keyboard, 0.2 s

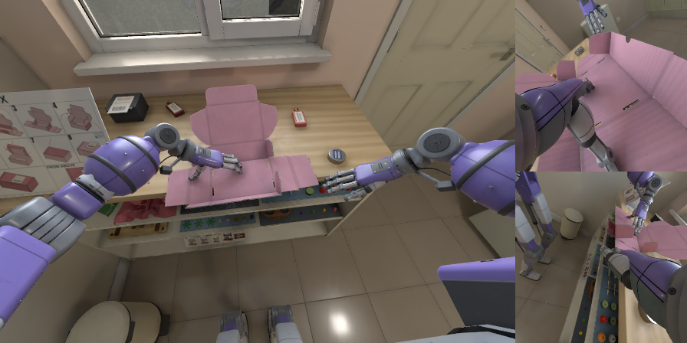R 310 492 273, 10 99 -1, -99 10 11, 29, tips 55 104 74, 26 143 97, 4 153 102, -18 145 97. L -144 534 364, 2 100 2, -98 2 -18, 96, tips 15 37 105, 21 -130 107, 4 -131 108, -13 -131 104. Base. Head -6 54. Camera 1391, 0 81 59, 100 0 0

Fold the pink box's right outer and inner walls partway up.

R> d3 f1
